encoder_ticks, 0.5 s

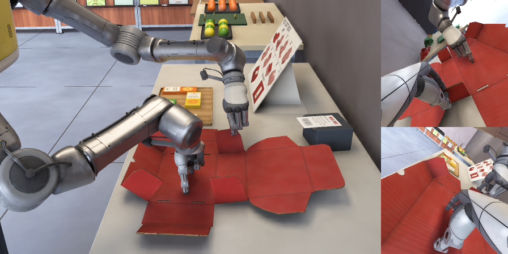R joints 32 25 -43 95 60 -68 -34, 581 -42 17, 1 1 -100, 14 99 1, 56, tips 11 2 133, 15 100 135, 7 47 79, -11 43 70. L joints 45 26 -32 71 79 -70 -60, 710 117 70, 7 -11 -99, -8 99 -12, 0, tips 19 -44 122, 20 -57 124, 7 -47 73, -11 -44 65. Torso joints 810. Base. Camera 653 -1010 627, -6 90 -43, 100 5 -3
2413,2331,1563,3129,2731,1280,1664,56,11,2,133,15,100,135,7,47,79,-11,43,70,2558,2348,1683,2856,2947,1251,1370,0,19,-44,122,20,-57,124,7,-47,73,-11,-44,65,810,0,0,2048

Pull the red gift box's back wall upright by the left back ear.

2405,2329,1564,3112,2742,1293,1643,54,11,3,134,16,99,135,7,47,79,-11,43,70,2376,2415,1673,3193,2743,1372,1472,0,23,-71,107,25,-32,105,7,-48,68,-11,-45,61,809,0,0,2048
